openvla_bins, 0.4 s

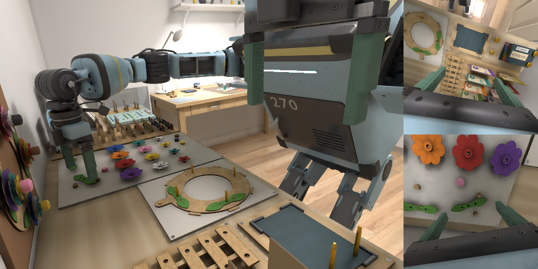R -304 85 609, 8 94 32, 77 15 -62, 110. L 101 -36 260, 7 94 33, 55 24 -80, 110. Base. Camera 298, -7 -94 -33

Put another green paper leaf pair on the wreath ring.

128 130 131 125 122 123 255 128 128 128 128 128 128 255 128 128 128
